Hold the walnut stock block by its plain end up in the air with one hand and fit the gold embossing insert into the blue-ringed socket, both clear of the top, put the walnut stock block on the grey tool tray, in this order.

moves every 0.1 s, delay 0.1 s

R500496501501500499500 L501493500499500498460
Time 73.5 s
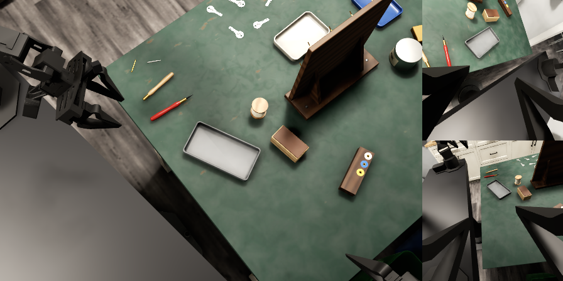C572 R551692254453553570583500556066 L455700327565571473508459409066

R502500502500499497500 L502495502497496500460
R504506503499497493500 L503497506493490502473
R509515505498494487500 L504501513486480506500
R515523508496491482500 L505506519480470510500
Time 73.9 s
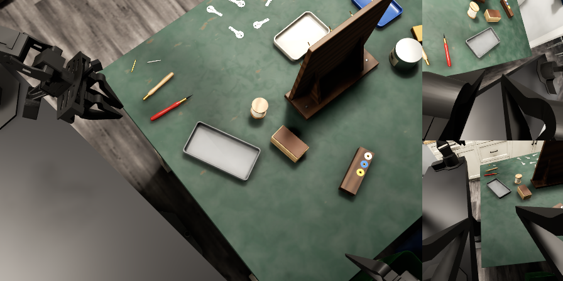C572 R551694254454556569581496558066 L455700328565571474517453413024

R520529510495488478500 L505511524476463513500
R523532512494486475500 L505515527475460515500
R523532512494484473500 L504516528474459515500
R523531513494483473500 L503516528474458514500
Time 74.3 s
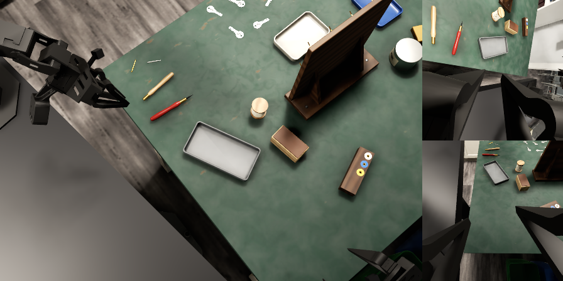C572 R557704257460571559569482570066 L457704336564575481556439444024

R523529513495482473500 L503515528474457513500
R523527514496481474500 L502515527475457513500
R523525515496480474500 L500515527475457512500
R522523516497479475500 L500514528475456511500
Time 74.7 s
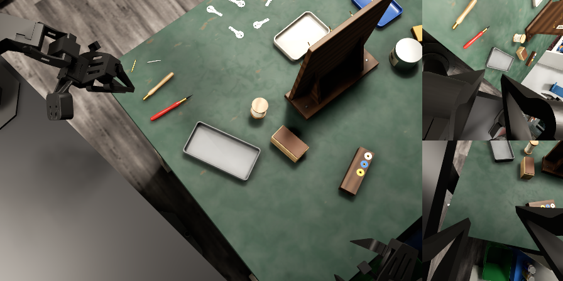C572 R562713259469582548550471581066 L457709343560579487578439489024

R522521518497479475500 L500513528476456510500
R521519519498478476500 L499513528476455510500
R521517521498478476500 L498513528477455509500
R520515522498477476500 L498512528477454508500
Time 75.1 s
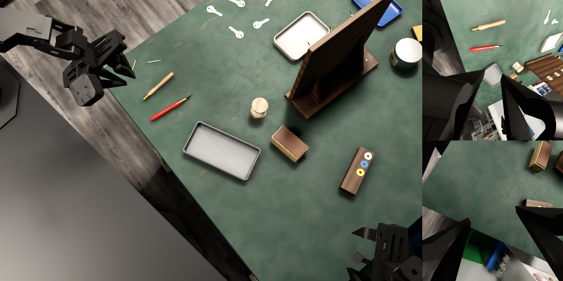C572 R569721265483591538518465592066 L456714352554584494574456550024

R519514524499477477500 L498512528478454507500
R517513525499476477500 L497512528478454507500
R516511527500476477500 L496512528478454506500
R515510528500476478500 L495512527479453505500
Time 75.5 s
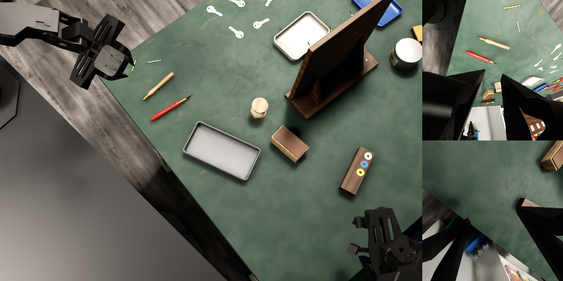C572 R574727271495594533486466593066 L455719360549587499540478589024

R514508530500476478500 L495512527479452505500
R512507531500475478500 L494513526480452505500
R509506533501475479500 L493513526481452505500
R507505534501474479500 L492512526481452504500
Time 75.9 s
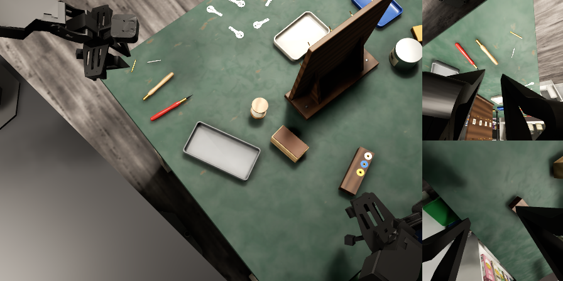C572 R577731279508594533455474586066 L453723368543590503489502599024

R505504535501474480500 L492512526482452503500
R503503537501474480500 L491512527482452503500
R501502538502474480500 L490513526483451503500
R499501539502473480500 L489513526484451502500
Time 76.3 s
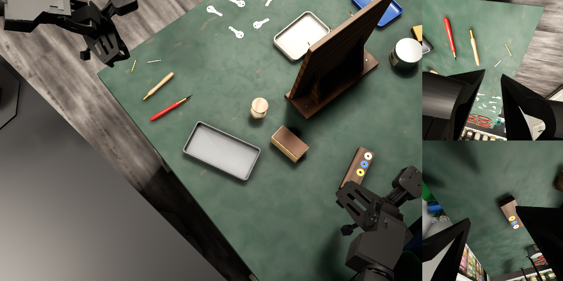C572 R578734288517592536429486569066 L450727375537593506439519577024

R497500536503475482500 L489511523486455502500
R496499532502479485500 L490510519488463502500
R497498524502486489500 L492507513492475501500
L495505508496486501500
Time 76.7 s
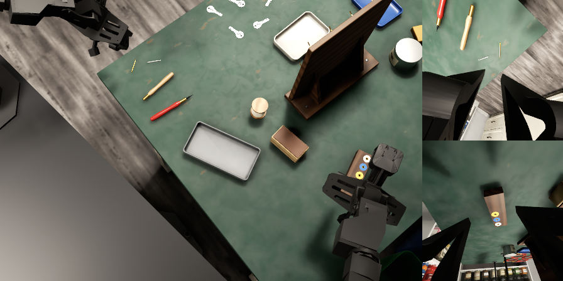C572 R576735296522589541415497552066 L448730381533594508414526544024

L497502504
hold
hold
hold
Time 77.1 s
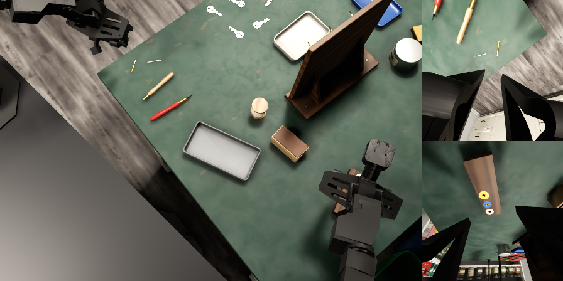C572 R576736298523588541413500549066 L447731382532594509411527536024

hold
R500494504503499499500 L499500501500501500500
R495496494505499500500 L502499501503508501500
R490500481508500502500 L505499500507519503500
R486503470509501503500 L506501499511533505500
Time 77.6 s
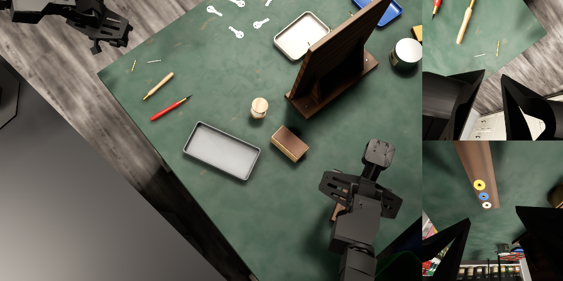C572 R575738297522588542412499548066 L447731382532595509412526540024

R487500466511502502500 L508502497515545507500
R489501464510504500500 L508504496516552509500
R492503466509505499500 L508505496517555510500
R497505479 L507506496516556510500
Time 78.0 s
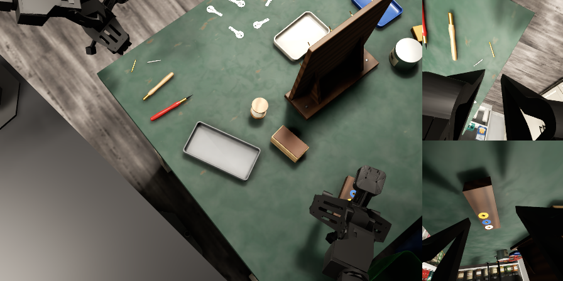C572 R570743286520586547413493549066 L448734381527596509440510579024

R502507494 L508506497516557510500
R505507505504501498500 L507506497515557510500
R506510509 L507506496514558511500
R506512508 L507506496513558511500
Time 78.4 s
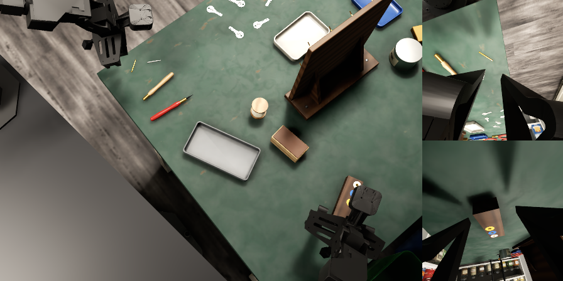C572 R570746283521584550414492550066 L448737380520597510499490599024

R506508508 L507506496512558511500
L507506497511558510500
L506506497510558510500
L506506497510558510500
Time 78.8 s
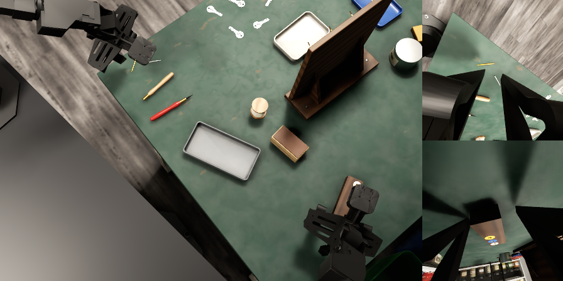C572 R570750283521584550414492550066 L449740379515598511554483582024

L506506497509558511500
L507506496508558511500
L507505496507556511500
L506504497506549509500
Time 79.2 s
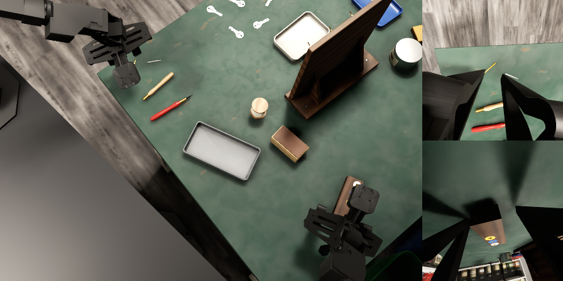C572 R570750283521584550414492551066 L449744378509599512597489523024

L506503498505539507500
L505500499503525504500
hold
L505496500501505500500
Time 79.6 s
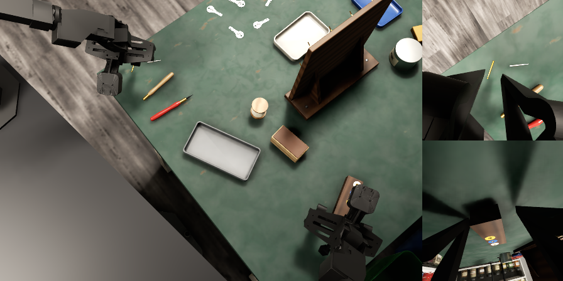C572 R570750283521584550414492551066 L450746377505599514598497482024

hold
L505497500501501499491
R505497504501500499500 L502502499500501500500
R507497503501500500500 L500507498498500501500
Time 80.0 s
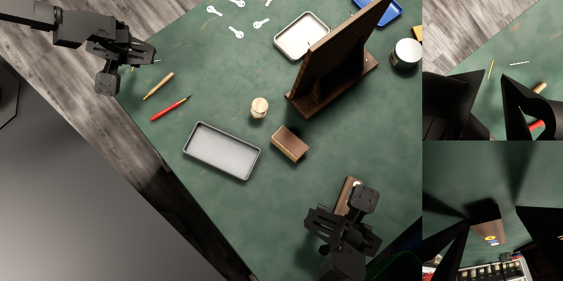C572 R571750283521584550414492551066 L450746377505599514598498480019

R508497503 L499511498498501501500
R509497503 L499513498498501501500
L499512501
L499511502
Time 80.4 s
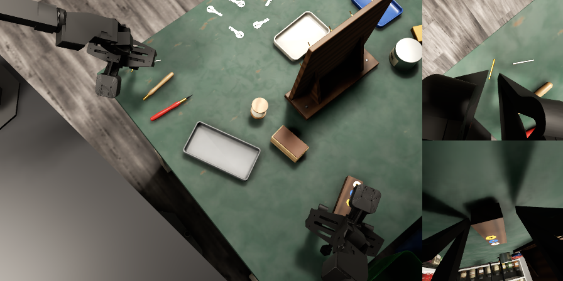C572 R571750283521584550414491550066 L449749376503599512598499479015

L499509502500500500500
R505497503 L499508502
L499506501
hold
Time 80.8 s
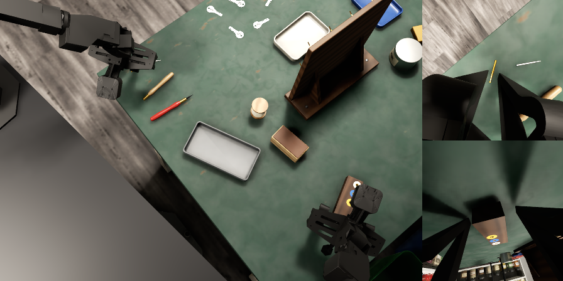C572 R572750283521584550414491551066 L449752377503599512598500479015

hold
L500500501
hold
L500501501
L501503501
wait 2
R504497503500501499460 L500503501501500500485
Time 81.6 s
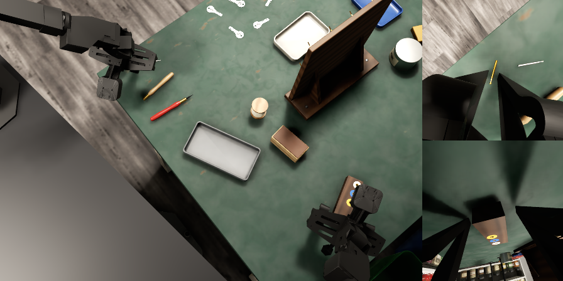C572 R572750283521584550414491550066 L449753377503599512598500478015

R504497503500501499460
R502496503501500499460
R502496503501499499490
R502496503501499500490
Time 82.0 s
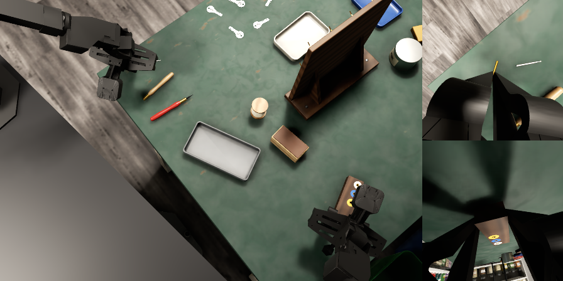C572 R573750283521584549414492551035 L450753377504599513598499478002

R502497503501500500490
hold
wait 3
R502492503 L498499500
R502486503 L498493500
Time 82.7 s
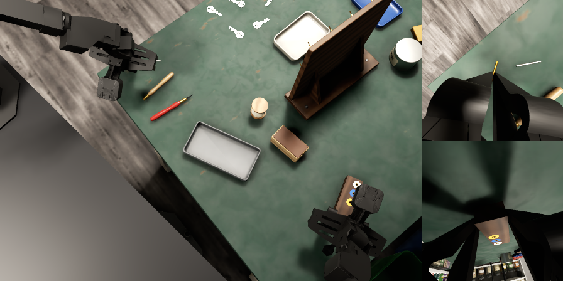C572 R572750283521584549414492550035 L450753377504599513598499478002

R501476501 L496483500
R501464499 L494472499
R500453498 L493463499
R502456500 L498462500
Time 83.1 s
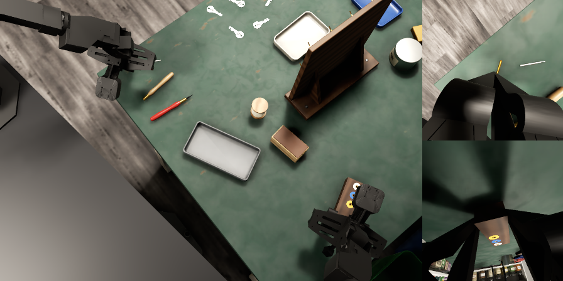C572 R572748282519586547415491551035 L447751376500599512598503479000

L501470500
hold
R504481505
hold
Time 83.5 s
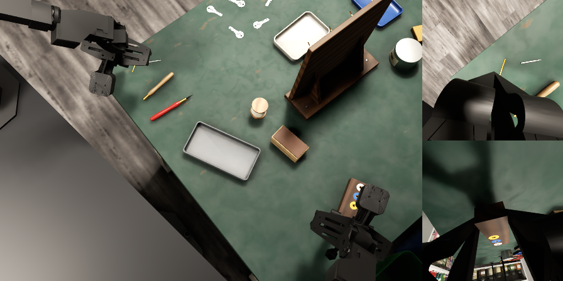C572 R571742281519586547414492551035 L446746376500599512598503479000

R502493503502500499500 L503494501500500498500
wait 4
L509498501500500497524
L515502502499500497500
L519504502498500496500
L520503502497500496500
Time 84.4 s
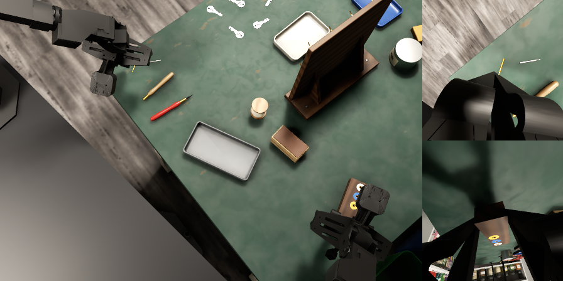C572 R571742281519586547414492551035 L448747376500599511598502479000

L516500502
hold
hold
hold
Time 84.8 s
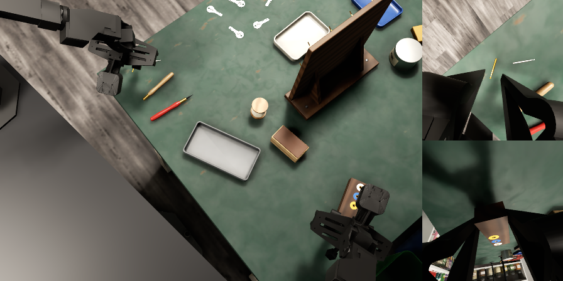C572 R571742281519586547414492551035 L450748376501600509598501479024

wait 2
L503500502500501498491
L501504502
L499507502500502499500
L498509502
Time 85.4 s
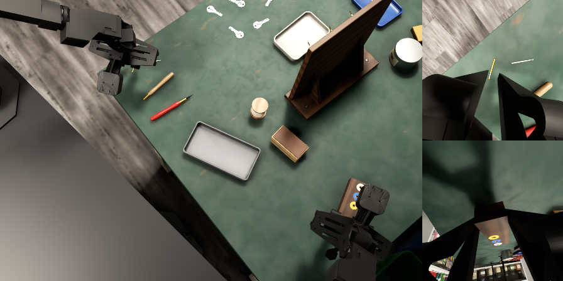C572 R571742281519586547414492551035 L450749376503600509598499478015

L498509502500502500500
L499509503
L499508503
L500507502
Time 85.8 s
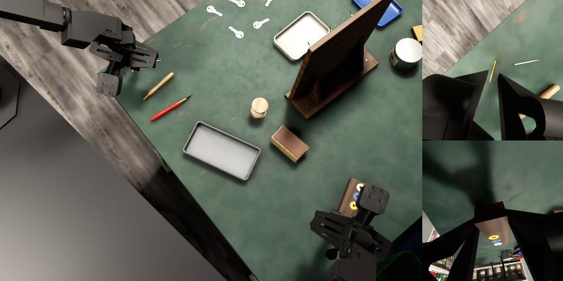C572 R571742281519586547414492551035 L450751377502600509597500476015

L500505502
hold
hold
L500502501501500500485
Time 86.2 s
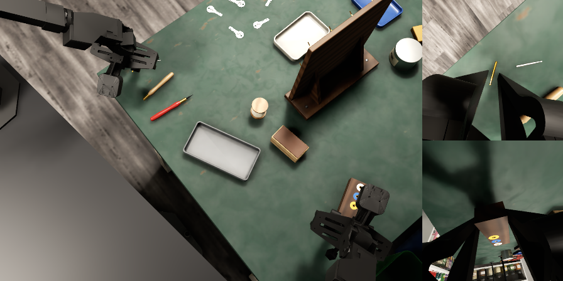C572 R571742281519586547414492551035 L450753377502600509597500476015

hold
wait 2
L499501501500500500500
hold
hold
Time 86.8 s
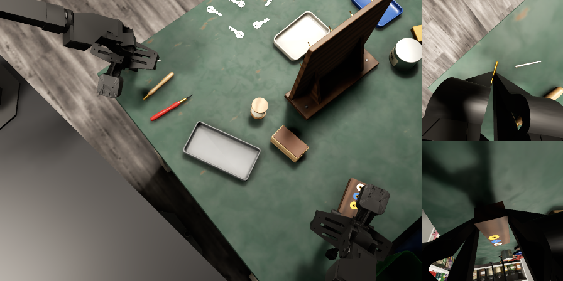C572 R571742281519586547414492551035 L450753377503600509597500476002

R502490503 L498497501
R502486502 L498491501
R501480502 L496481501
R501473502 L494469500
R502465503 L493457499
R502461503 L492448499
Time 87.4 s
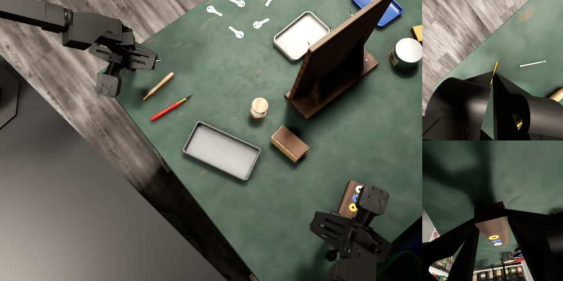C572 R570741279518587545414492551035 L448751377499600509597503476002

R502462502 L491450498
R501465502 L491456498
R502471503 L493467498
hold
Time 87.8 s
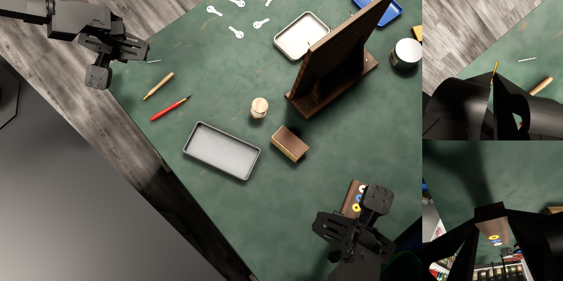C572 R570735278518587545414492551035 L445739376500600509597502476002

hold
hold
R495478513506499499500 L512482494499496493500
R487473521508498500500 L524475488497491487500
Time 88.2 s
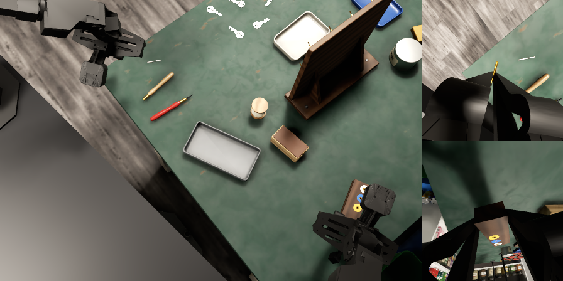C572 R570734278518587545414492551035 L444737376500600509597502476002

R474466532510496502500 L539464478494484481500
R464460540512495504500 L549455471490479477500
R456456544513494505500 L553449465487476475500
R451456544513493506500 L553446462485475475500
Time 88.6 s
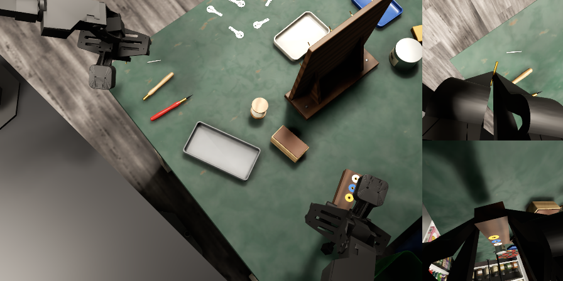C572 R562729286513585550413485547035 L453732370512599502599488495002

R447461542512493507500 L552444461483475476500
R444467539511493508500 L550442460482476477500
R442469537510493508500 L547440460480476478500
R441470535510492508500 L545440459478476479500
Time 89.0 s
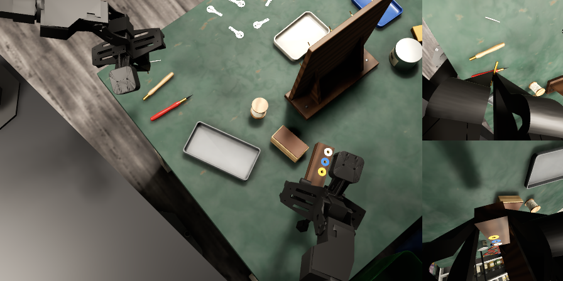C572 R546721298502581559412474539035 L467721358532594492592471526002

R439472532510492509500 L542446459477476482500
R436475529509492509500 L541451459476477484500
R434476526509492510500 L538452460474478486500
R432477523508492510500 L536453460473479487500
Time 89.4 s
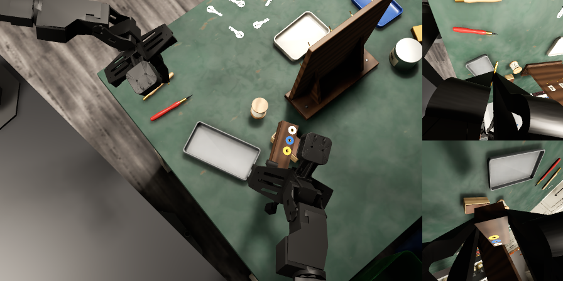C572 R527715306490576565412463529035 L479709346549585481576468557002

R431478520508492511500 L534454461472479488500
R430479517507492511500 L532453462471480489500
R430480514507492511500 L529453462470481490500
R431480510506492511500 L526453464470482491500
